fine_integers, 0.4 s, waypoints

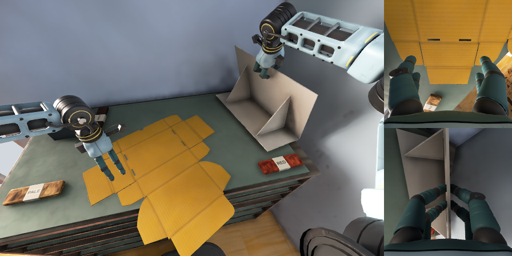R 634 -427 1057, 34 -39 -86, 17 -87 46, 0, tips 19 -7 130, 19 6 130, -19 6 131, -19 -7 131. L 460 203 893, 0 0 -100, -91 -41 0, 112, tips 19 66 131, 19 -66 131, -19 -66 131, -19 66 131. Base. Head -12 48. Camera 132 -17 1365, 65 -14 -74, -21 -98 0
63404,-42714,105668,26432,3402,4124,0,1858,-726,12981,1857,589,13049,-1857,618,13097,-1857,-705,13088,45956,20263,89299,26346,-17090,-14,11170,1857,6610,13105,1857,-6609,13104,-1857,-6609,13104,-1857,6611,13102,0,0,0,-2087,8366

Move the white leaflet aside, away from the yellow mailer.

63058,-41016,104844,26154,3440,4024,0,1858,619,12275,1857,-1679,11773,-1857,-1698,11718,-1857,1626,11710,45947,20289,89299,26346,-17092,-10,11170,1857,6610,13105,1857,-6609,13104,-1857,-6609,13104,-1857,6613,13102,6,5,0,-2084,8361
